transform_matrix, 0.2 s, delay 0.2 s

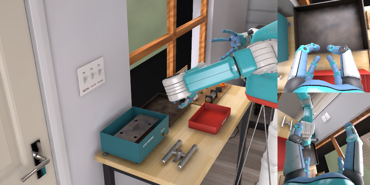R 341 -12 349, 34 94 -7, 94 -33 9, 126, tips 0 -73 123, 72 0 123, 0 72 123, -72 0 123. L 446 189 88, 51 14 -85, 69 -66 31, 31, tips 0 21 123, 23 0 123, 0 -23 123, -21 0 124. Base. Camera -396 1367 824, 62 -66 -42, -74 -67 -4
right matrix: -0.063 0.939 0.339 0.341 0.096 -0.332 0.938 -0.012 0.993 0.091 -0.069 0.349; gripper: 0.126; thumb: 0.000 -0.073 0.123; index: 0.072 0.000 0.123; middle: 0.000 0.072 0.123; ring: -0.072 0.000 0.123
left matrix: 0.518 0.690 0.506 0.446 0.742 -0.657 0.136 0.189 0.426 0.305 -0.852 0.088; gripper: 0.031; thumb: 0.000 0.021 0.123; index: 0.023 0.000 0.123; middle: 0.000 -0.023 0.123; ring: -0.021 0.000 0.124
base: 0.000 0.000 0.000

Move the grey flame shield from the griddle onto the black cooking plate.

right matrix: -0.063 0.939 0.339 0.341 0.097 -0.332 0.938 -0.011 0.993 0.092 -0.070 0.349
left matrix: 0.857 0.380 0.349 0.451 0.373 -0.923 0.088 0.273 0.355 0.055 -0.933 0.144; gripper: 0.009; thumb: 0.000 0.014 0.121; index: 0.013 0.000 0.119; middle: 0.000 -0.013 0.119; ring: -0.010 0.000 0.119
